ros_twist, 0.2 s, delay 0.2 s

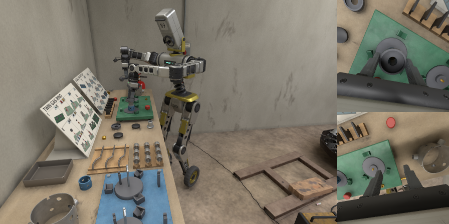R 289 -310 205, 0 0 -100, -70 -71 0, 49. L 468 -48 129, 19 -9 -98, -42 -91 0, 59. Base. Camera 1240 966 571, -69 -60 -40, -66 75 1

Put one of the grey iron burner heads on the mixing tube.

right_twist: {linear: {x: 0.000, y: -0.002, z: 0.000}, angular: {x: 0.00, y: 0.00, z: 0.00}}
right_gripper: {position: 0.049}
left_twist: {linear: {x: 0.000, y: 0.000, z: 0.000}, angular: {x: 0.00, y: 0.00, z: 0.00}}
left_gripper: {position: 0.077}
cmd_vel: {linear: {x: 0.000, y: 0.000}, angular: {z: 0.00}}
